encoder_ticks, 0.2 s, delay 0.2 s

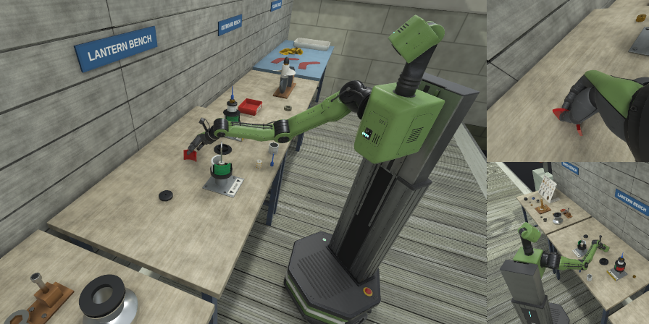R joints 35 32 62 -66 118, 659 -530 38, 75 2 -66, -27 -90 -33, 2, tips 14 27 126, 20 43 118, 6 44 115, -10 38 59. Torso joints 692. Base. Camera 910 539 778, -37 -72 -59, -91 42 5
2452,2410,2749,1302,3387,2,14,27,126,20,43,118,6,44,115,-10,38,59,692,0,0,2048

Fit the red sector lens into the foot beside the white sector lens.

2455,2417,2770,1275,3389,0,14,33,125,20,43,118,5,41,113,-10,38,59,692,0,0,2048
